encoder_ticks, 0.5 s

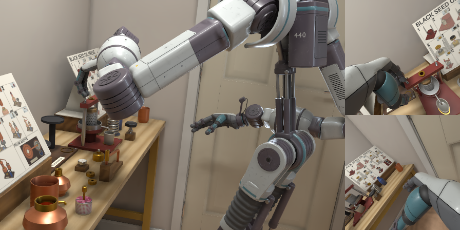R joints -27 13 4 123 56 -30 33, 389 -166 68, 37 83 -42, 87 -46 -16, 119, tips 21 -14 152, 30 130 154, 6 130 154. L joints 38 51 -37 122 23 -96 72, 607 296 234, 1 -1 -100, -87 -49 0, 38, tips 22 -29 153, 34 -88 155, 9 -87 154. Torso joints 555. Base. Camera -663 1419 634, 59 -76 -26, -77 -63 11
1739,2195,2097,3443,2682,1710,2428,119,21,-14,152,30,130,154,6,130,154,2484,2623,1626,3437,2307,958,2869,38,22,-29,153,34,-88,155,9,-87,154,555,0,0,2048

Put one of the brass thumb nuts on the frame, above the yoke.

1739,2194,2096,3441,2681,1710,2428,119,21,-14,152,30,130,154,6,130,155,2308,2813,1691,3539,2345,1077,2957,38,22,-29,153,34,-88,154,9,-87,154,557,0,0,2048
